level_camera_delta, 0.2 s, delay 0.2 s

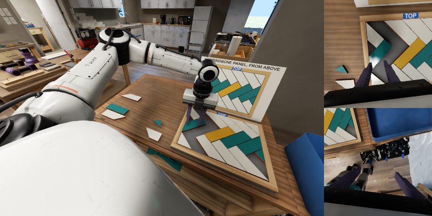R 402 241 -102, 0 100 0, 70 0 -72, 128. L 154 412 357, 1 100 0, 94 -1 -35, 43. Base. Head 46 42. Camera 493, 0 67 74, 100 0 0

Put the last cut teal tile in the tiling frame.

R500500500500500500500 L392508531499420501500
